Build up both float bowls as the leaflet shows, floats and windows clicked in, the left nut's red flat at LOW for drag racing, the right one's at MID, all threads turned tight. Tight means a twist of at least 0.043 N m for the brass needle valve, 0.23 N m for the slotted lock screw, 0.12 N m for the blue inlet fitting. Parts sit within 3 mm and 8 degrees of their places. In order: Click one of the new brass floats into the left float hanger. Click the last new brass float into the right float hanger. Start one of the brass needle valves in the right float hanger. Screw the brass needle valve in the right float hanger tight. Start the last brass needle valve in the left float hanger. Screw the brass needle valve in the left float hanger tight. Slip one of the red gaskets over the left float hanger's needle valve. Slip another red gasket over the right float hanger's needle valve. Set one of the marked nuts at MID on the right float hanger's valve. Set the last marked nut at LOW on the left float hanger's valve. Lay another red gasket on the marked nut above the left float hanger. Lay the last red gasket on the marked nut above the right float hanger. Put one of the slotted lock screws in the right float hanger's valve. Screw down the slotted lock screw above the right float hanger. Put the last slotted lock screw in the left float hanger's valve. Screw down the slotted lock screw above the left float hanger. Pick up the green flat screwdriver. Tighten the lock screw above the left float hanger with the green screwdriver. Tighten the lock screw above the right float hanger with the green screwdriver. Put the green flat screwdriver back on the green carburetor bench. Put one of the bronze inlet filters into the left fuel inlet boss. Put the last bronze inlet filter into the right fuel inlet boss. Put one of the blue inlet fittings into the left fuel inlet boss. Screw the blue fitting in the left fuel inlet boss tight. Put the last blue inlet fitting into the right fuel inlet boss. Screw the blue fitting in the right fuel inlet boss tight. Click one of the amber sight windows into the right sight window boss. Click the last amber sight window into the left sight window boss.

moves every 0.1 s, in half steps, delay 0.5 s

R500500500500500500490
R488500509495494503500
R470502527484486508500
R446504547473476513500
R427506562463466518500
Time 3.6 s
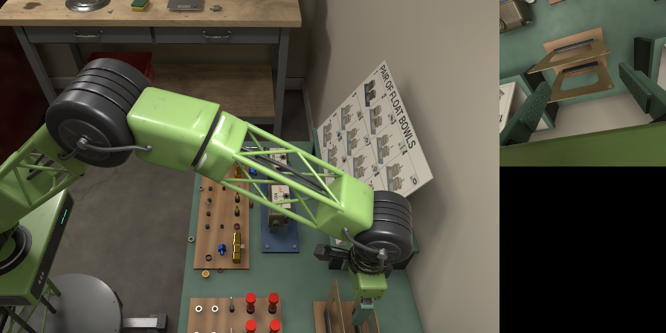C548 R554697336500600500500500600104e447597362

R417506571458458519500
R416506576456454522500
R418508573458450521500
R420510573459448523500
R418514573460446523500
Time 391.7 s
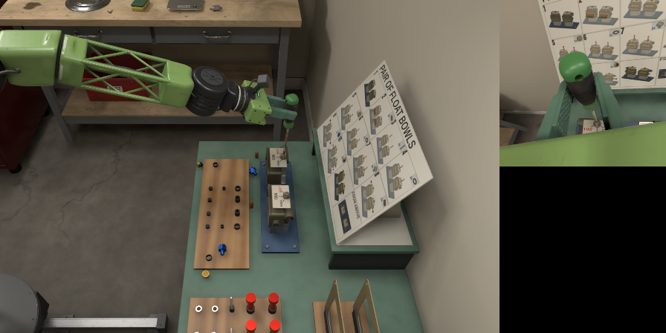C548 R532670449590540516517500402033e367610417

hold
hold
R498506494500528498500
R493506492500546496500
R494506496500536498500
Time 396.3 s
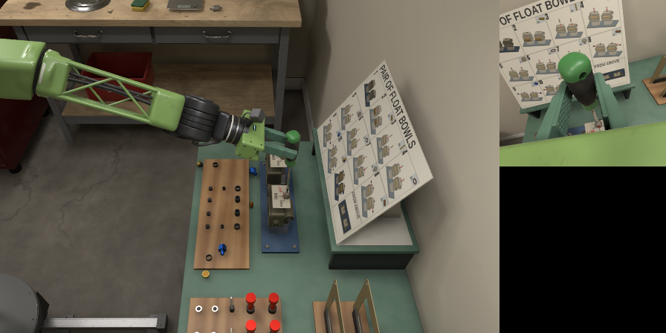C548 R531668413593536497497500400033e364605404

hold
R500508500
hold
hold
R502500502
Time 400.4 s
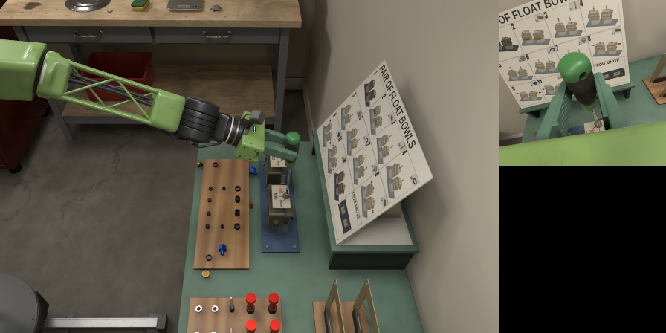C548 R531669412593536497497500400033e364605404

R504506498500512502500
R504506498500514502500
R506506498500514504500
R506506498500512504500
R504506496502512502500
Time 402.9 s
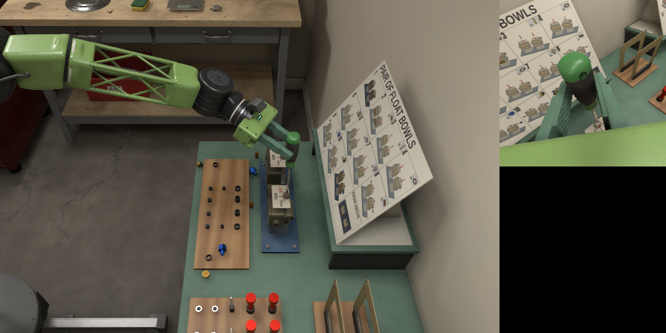C548 R531669410582536455452499412033e370613418

R497498492498480494500
R495498486498470496500
R495500488500464498500
R493502486502464502500
R493502488502468504500
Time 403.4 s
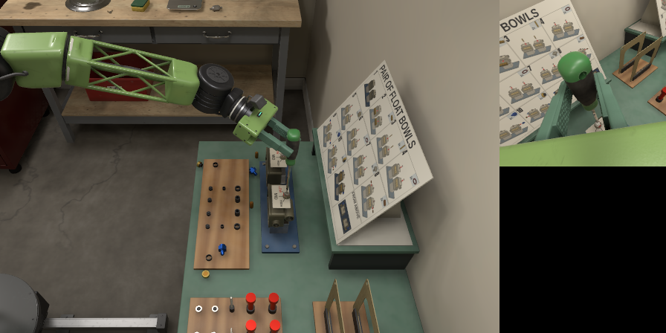C548 R531667410582536455452499412033e370612417

R495502490500476504500
R497504492500484504500
R498502498
hold
R500498500500498500500
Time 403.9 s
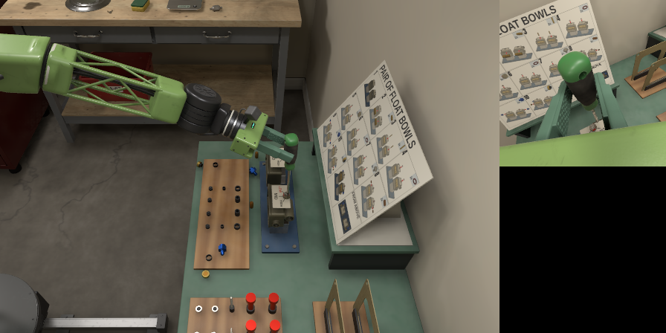C548 R530667407592534478477499403033e364605408

hold
hold
R508504528500496500500
R515506549500490500500
R512506537
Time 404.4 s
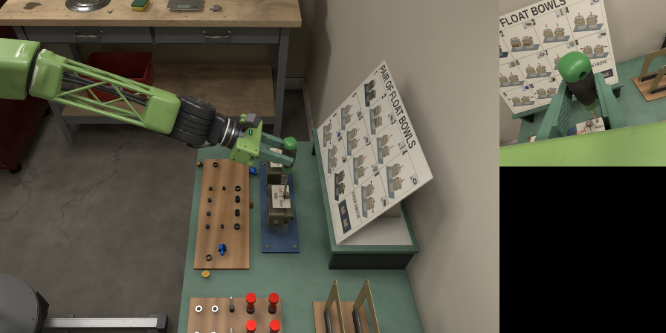C548 R529667406593536490490500401033e362603403

hold
R500498502
hold
hold
hold
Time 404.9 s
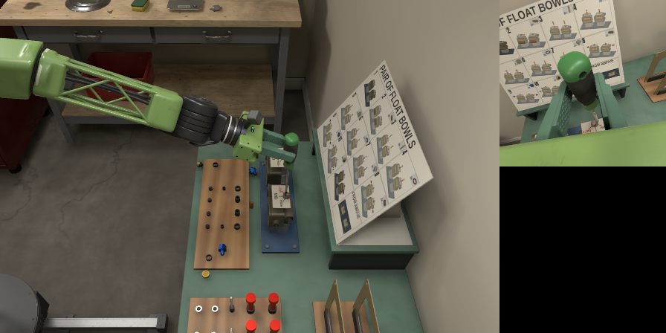C548 R530668411593536494494499400033e364604404

R500504500
R500506500
R500506500
R500504500
R500506500
R500506500
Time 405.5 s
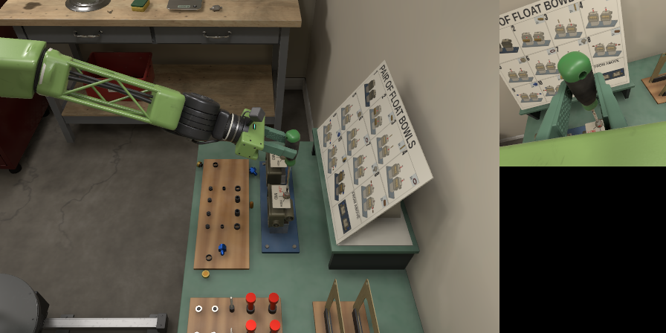C548 R531668413593536495495500400033e364605405

hold
R502508500
hold
hold
R502500500
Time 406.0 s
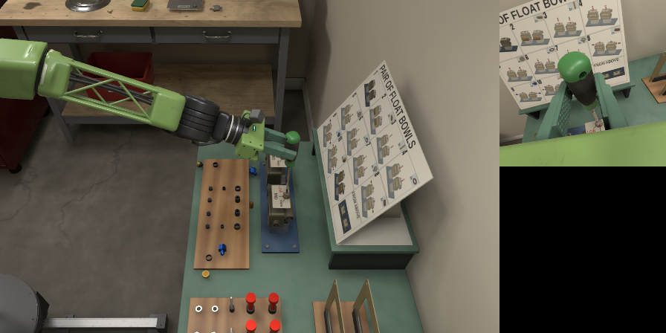C548 R531669413593536495495500400033e364605405

R502496500
R500494500
hold
R500498500
hold
hold
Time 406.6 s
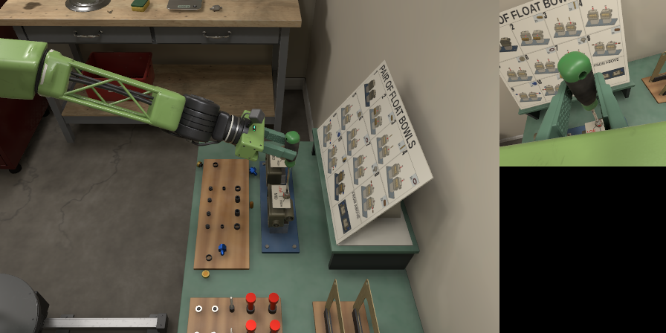C548 R531669413593536495495500400033e364605405

hold
R502500498
hold
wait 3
R500502500
R500504500
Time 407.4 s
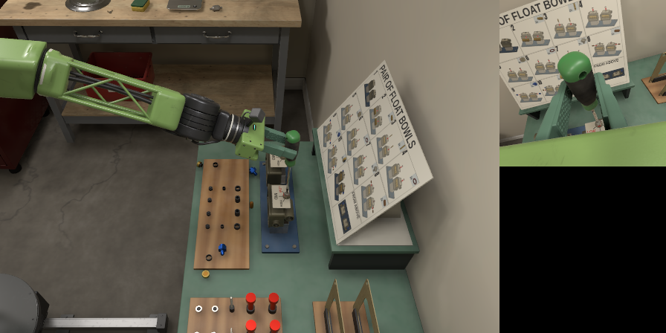C548 R531668413593536495495500400033e364605405

R500506500
R500506500
hold
hold
R500500500
R500494500
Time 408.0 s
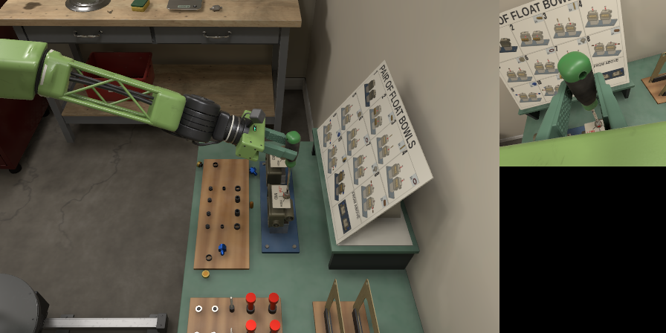C548 R531669413593536495495499400033e365605405

R500492500
hold
hold
hold
hold
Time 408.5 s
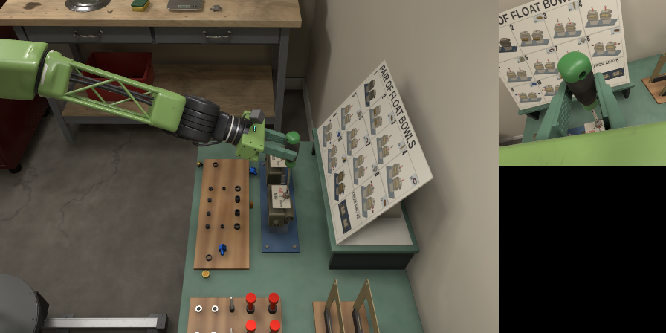C548 R531669413593536495495499400033e365605405

R498500502
hold
hold
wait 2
R500502500
R500504500
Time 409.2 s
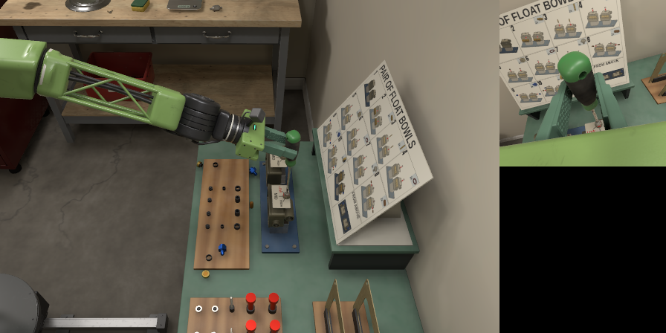C548 R531668413593536495495500400033e364605405

R500504500
R500504500
R500506500
R500506500
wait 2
R504504498500506502500
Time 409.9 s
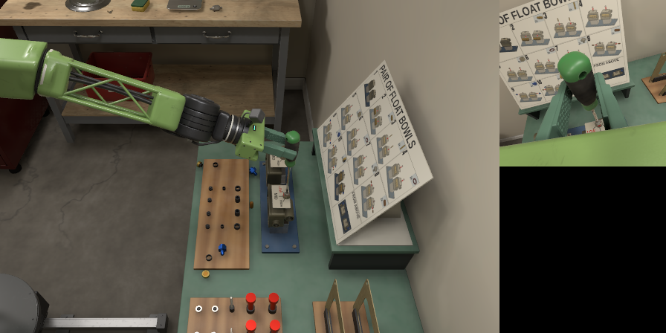C548 R531669413593536495495500400033e364605405

R504506498500512502500
R504504498500514502500
R504502496500514502500
R504502496500516502500
R504502498500518502500
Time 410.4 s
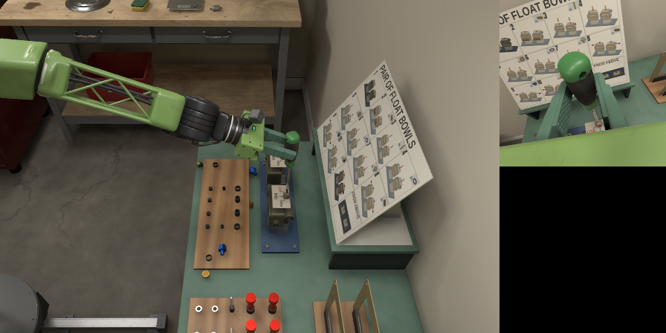C548 R531669413593536495494500400033e364605405

R500502496500526500500
R496502494500538498500
R496502494500546496500
R496502496502546496500
R496502496502530498500
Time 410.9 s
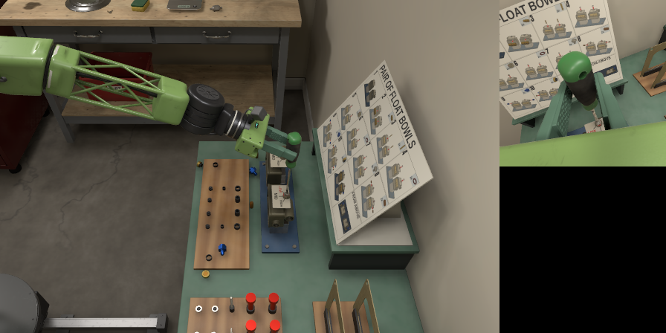C548 R532670412591538482480499402033e366607409

hold
hold
R500502496502522500500
R498502494502540500500
R498502498500544498500
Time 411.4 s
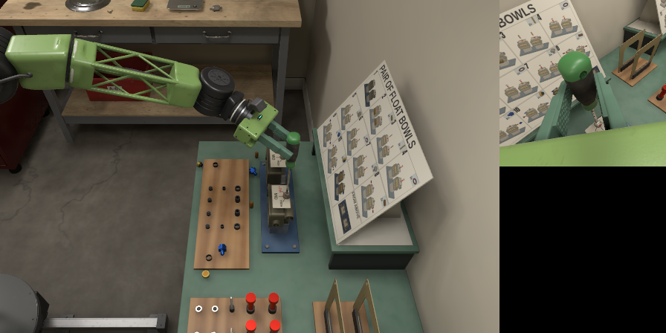C548 R531670411580536452449499414033e371614418

R496502496500544498500
R496502496500546500500
R496502494502544498500
R496502496502540498500
R496502496502534498500
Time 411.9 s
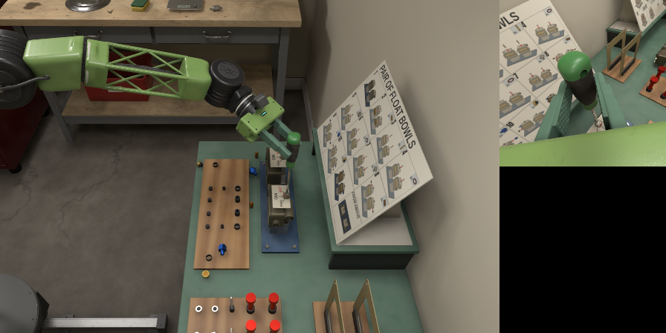C548 R530670410572536440436499423033e375620423

R496502498500530496500
R496502498500522496500
hold
hold
R502502498500498498500
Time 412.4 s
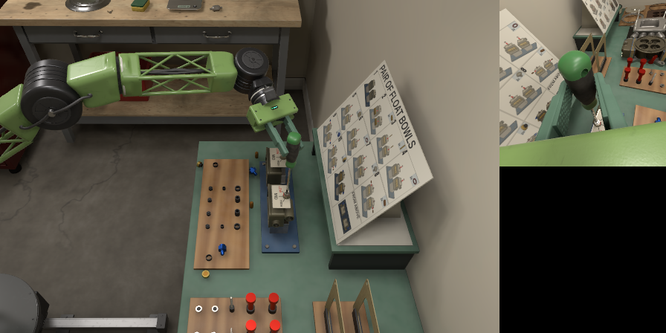C548 R529670409542536417411498454033e389643431

R502500498502492498500
R502498498502492498500
R500492500
R500486500
R500482500
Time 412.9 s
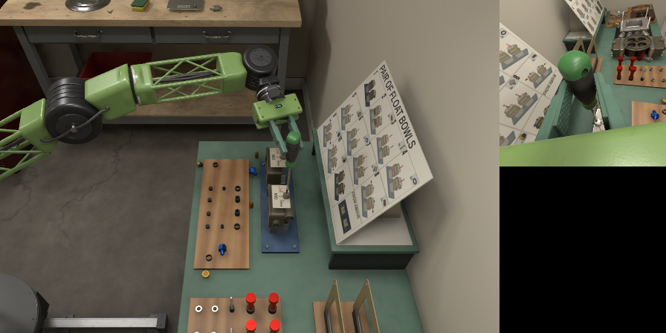C548 R528670409534536413407499463033e396657434

R500488500
hold
hold
hold
R495500488
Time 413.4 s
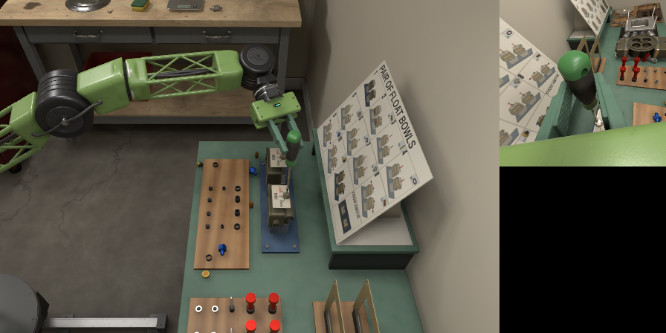C548 R528668409538536415409500460033e393651433

R492500476500498500500
R490500475
R493502484
R495502492
hold
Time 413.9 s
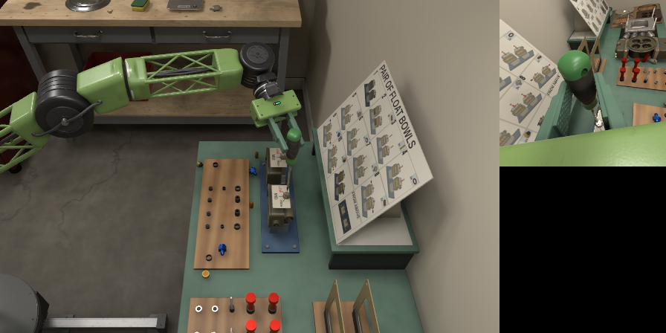C548 R528667409538536415409500460033e393651433

hold
hold
hold
R498498500 B501499500
R494498500 B503499500
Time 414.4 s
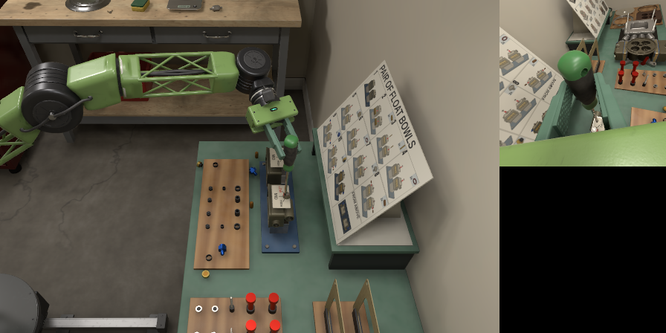C548 R526667404538536415409500459033e390644430

R492500501 B504500500
R490502503 B505499500
R486498499 B506498500
R484498499 B508499500
R482500501 B509499500
R480502501 B510498500
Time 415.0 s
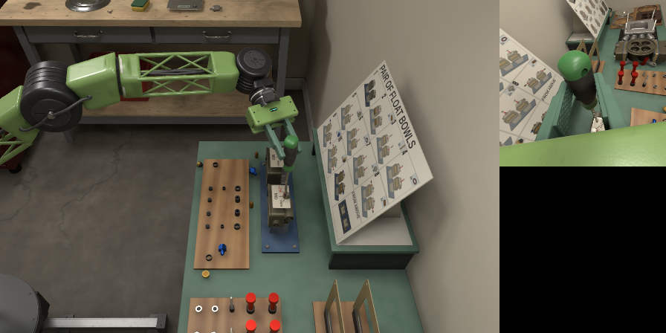C548 R527667404538536415409500459033e390642429

R476498498 B511498500
R474498502 B512497500
R474500500 B513497500
R474500500 B513498500
R470500502 B514498500
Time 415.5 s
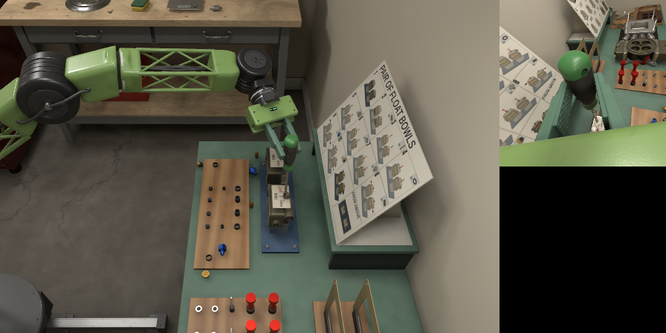C548 R527668404539536415409500459033e390637429

R470500500 B515497500
R470498498 B515496500
R468500500 B515497500
R466498500 B516498500
R466500500 B516497500
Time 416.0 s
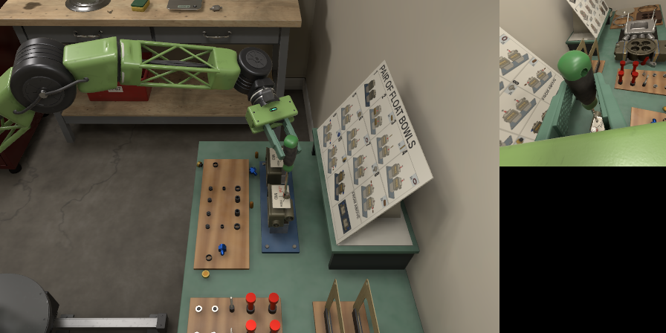C548 R526667404539536415409500459033e391628429

R468502498 B516496499
R466498498 B516497499
R468500500 B516497500
R468498502 B516497500
R468500498 B515498500
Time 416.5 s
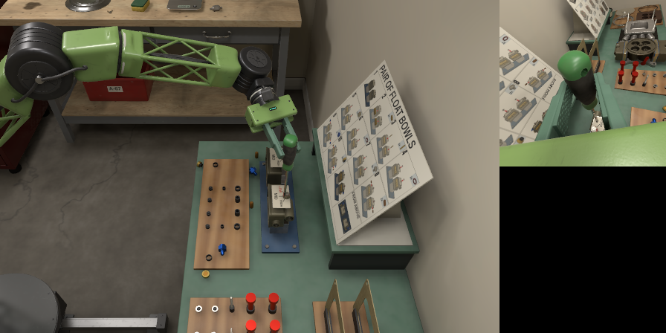C548 R526667404539536415409500458033e393619428

R470502502 B515497500
R470498500 B514497500
R474500500 B514497500
R474500502 B513497500
R476498500 B512498500
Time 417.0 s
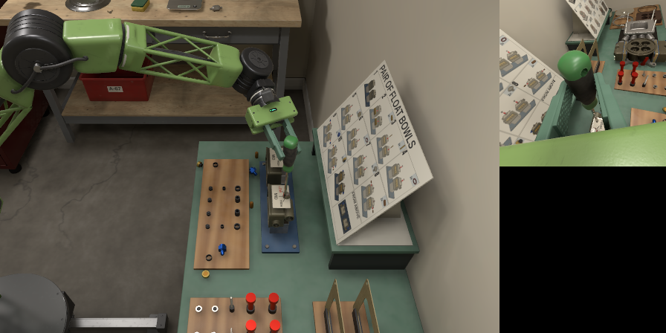C548 R526667403538536415409500459033e395611427

R478500501 B510498500
R480500501 B509498500
R482500499 B509499500
R484498501 B508499500
R486500499 B507498500
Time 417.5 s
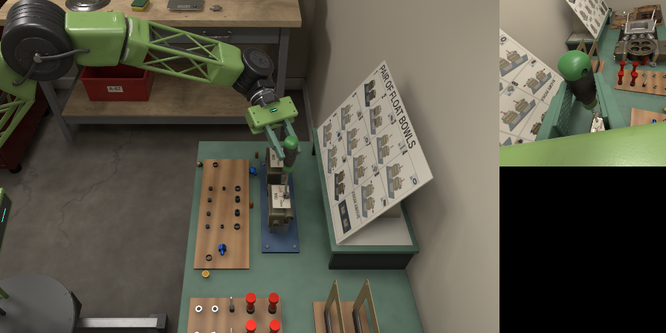C548 R526667403538536415409500459033e398605427

R490500499 B505499500
R492500501 B504500500
B502499500
hold
hold
